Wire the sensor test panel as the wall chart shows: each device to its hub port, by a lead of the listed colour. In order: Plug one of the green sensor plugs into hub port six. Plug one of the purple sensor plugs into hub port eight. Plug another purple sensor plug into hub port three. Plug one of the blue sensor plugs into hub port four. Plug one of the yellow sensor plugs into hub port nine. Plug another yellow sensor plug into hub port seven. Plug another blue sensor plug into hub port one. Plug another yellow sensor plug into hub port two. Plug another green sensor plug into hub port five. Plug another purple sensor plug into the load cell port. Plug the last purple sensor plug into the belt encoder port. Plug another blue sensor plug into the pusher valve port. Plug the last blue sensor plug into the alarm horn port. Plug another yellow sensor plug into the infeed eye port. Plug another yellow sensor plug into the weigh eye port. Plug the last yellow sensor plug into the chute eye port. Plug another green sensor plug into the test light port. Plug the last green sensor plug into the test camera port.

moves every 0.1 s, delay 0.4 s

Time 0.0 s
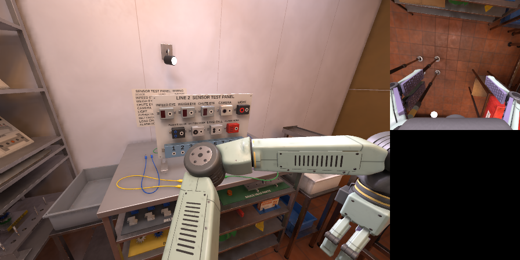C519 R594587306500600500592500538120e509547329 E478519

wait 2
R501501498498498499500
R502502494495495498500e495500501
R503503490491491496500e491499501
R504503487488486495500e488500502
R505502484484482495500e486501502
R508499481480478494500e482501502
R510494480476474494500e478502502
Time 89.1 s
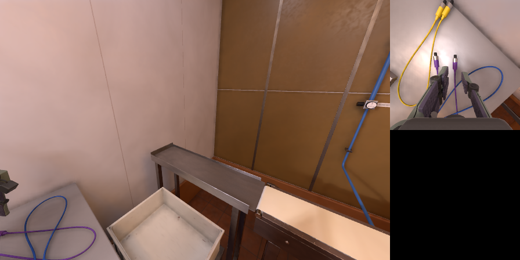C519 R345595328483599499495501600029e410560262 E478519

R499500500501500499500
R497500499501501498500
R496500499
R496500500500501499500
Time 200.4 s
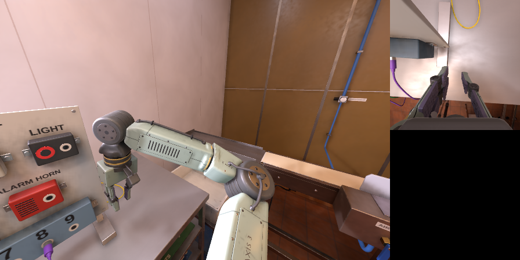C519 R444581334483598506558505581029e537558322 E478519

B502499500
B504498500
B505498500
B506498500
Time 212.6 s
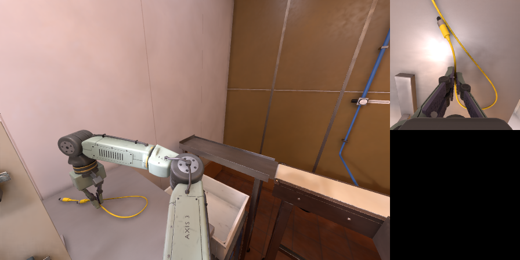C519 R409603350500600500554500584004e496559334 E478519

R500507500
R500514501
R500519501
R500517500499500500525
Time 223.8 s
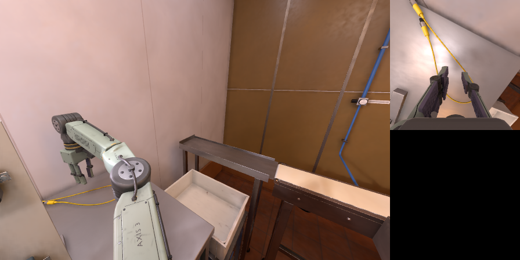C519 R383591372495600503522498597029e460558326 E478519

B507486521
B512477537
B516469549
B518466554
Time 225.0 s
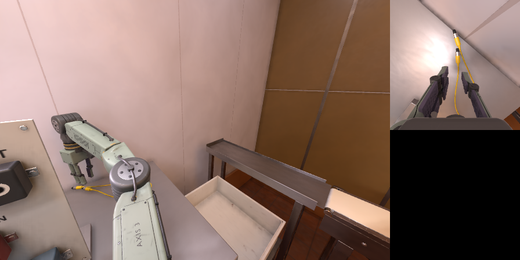C519 R383592372495600503523498597029e460558326 E478519

hold
R501500501
R506500503500497499500
R514501506499494498500
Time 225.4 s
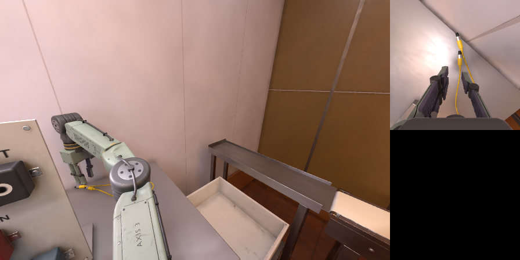C519 R383591372495600503523498597029e460558326 E478519

R523504512498491497500
R528507516498490497500
R522509513498493498500
R513509507499496498500
R505506502500498499500
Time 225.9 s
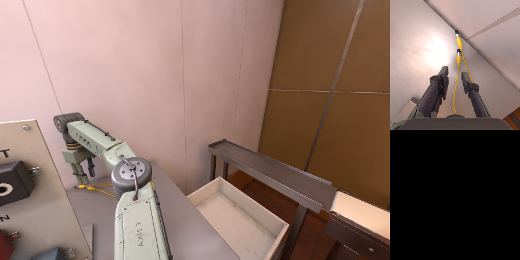C519 R386592373497600502517498599029e462558327 E478519

R502503501
R501501501
hold
hold
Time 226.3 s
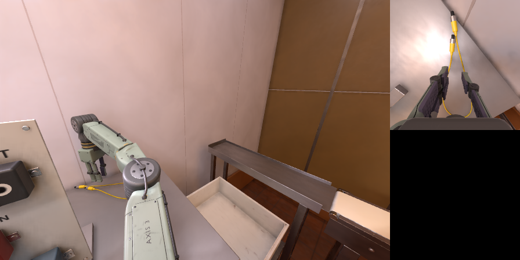C519 R394595378500600500508500600029e466560329 E478519

hold
R502504498500503500500
R505509496500507500500
R509516493499512500500e521505508
R511520491499516500500
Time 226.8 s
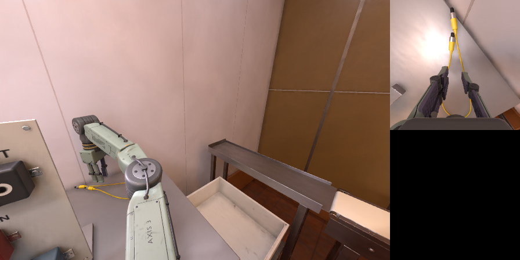C519 R395596378500600500508500600029e466560330 E478519

R511523492500516500500
R508522494500511500500
R504518497499506500500
R500515498
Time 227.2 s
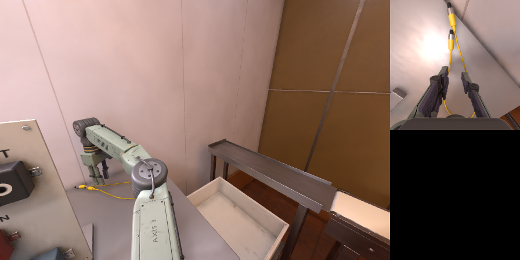C519 R396599377500600500517500599029e471562331 E478519

R496509499500499500500
R493505498
R492501498500498500500
R491500498500498500500
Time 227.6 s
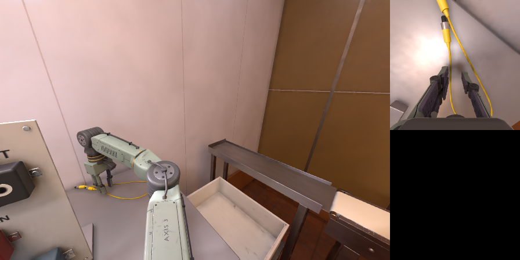C519 R400609374500600500534500594029e479567335 E478519

R489499499500497501500
R487499500501497503500
R486499502501496505500
R486499504501496506500
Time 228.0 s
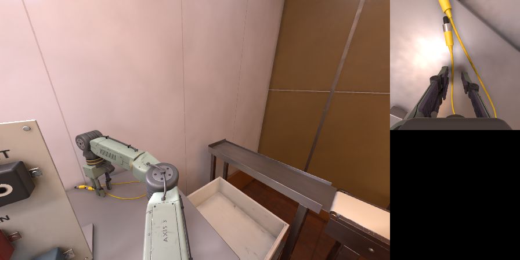C519 R398611373500600500532500595029e477568334 E478519

R486499505502496506500e498498499
R486499505502496506500
R486499504502496506500
R486500504501496506500
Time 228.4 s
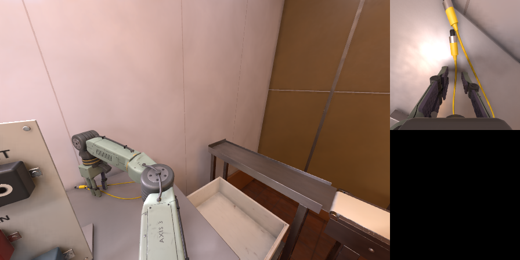C519 R392610373496600501527500596029e474568334 E478519

R486500503501496504500
R488500503501497503500
R491501502
R495501502
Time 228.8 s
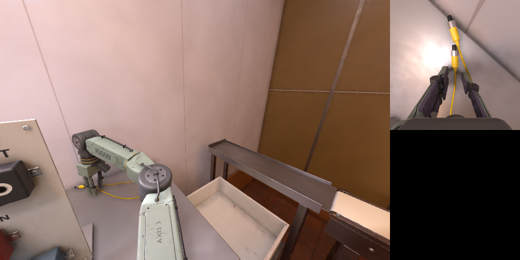C519 R387610375488599502522500598029e472568333 E478519

hold
hold
hold
R500487500
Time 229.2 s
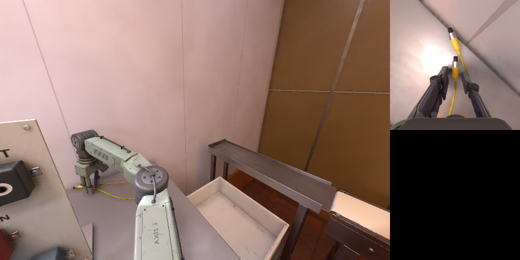C519 R382610377483599503518500598029e469569332 E478519

R501472500
R501464500
R501469499
R500480500
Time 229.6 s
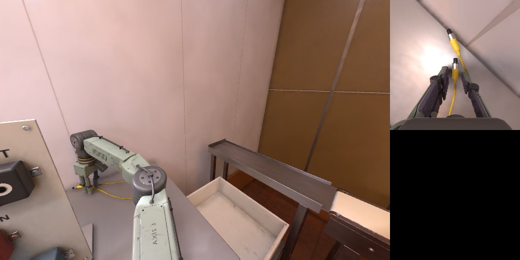C519 R381609377484599503518500598029e468568332 E478519

R500490500
hold
R500499500
hold
